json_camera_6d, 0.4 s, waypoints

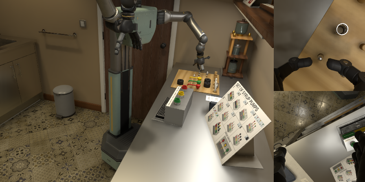R -46 -214 1116, -3 89 45, 67 -31 67, 126, tips 0 -75 145, 23 74 147, 0 74 147, -23 74 147. L 593 -192 2065, 17 78 61, 18 58 -79, 24, tips 0 22 129, 23 -101 131, 0 -20 131, -23 -102 130. Base. Camera 1626, 3 -90 -44
{"right": {"position": [-0.046, -0.214, 1.116], "rotation": [-0.738, -0.323, 0.592, 0.673, -0.308, 0.672], "gripper": 0.126, "thumb": [0.000, -0.075, 0.145], "index": [0.023, 0.074, 0.147], "middle": [0.000, 0.074, 0.147], "ring": [-0.023, 0.074, 0.147]}, "left": {"position": [0.593, -0.192, 2.065], "rotation": [0.969, -0.244, 0.042, 0.180, 0.579, -0.795], "gripper": 0.024, "thumb": [0.000, 0.022, 0.129], "index": [0.023, -0.101, 0.131], "middle": [0.000, -0.020, 0.131], "ring": [-0.023, -0.102, 0.130]}, "base": [0.000, 0.000, 0.000]}

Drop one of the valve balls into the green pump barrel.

{"right": {"position": [-0.046, -0.213, 1.116], "rotation": [-0.739, -0.323, 0.592, 0.673, -0.309, 0.672], "gripper": 0.126, "thumb": [0.000, -0.075, 0.145], "index": [0.023, 0.074, 0.147], "middle": [0.000, 0.074, 0.147], "ring": [-0.023, 0.074, 0.147]}, "left": {"position": [0.592, -0.192, 2.064], "rotation": [0.969, -0.243, 0.042, 0.180, 0.579, -0.795], "gripper": 0.024, "thumb": [0.000, 0.022, 0.129], "index": [0.023, -0.103, 0.128], "middle": [0.000, -0.020, 0.131], "ring": [-0.023, -0.102, 0.130]}, "base": [0.000, 0.000, 0.000]}
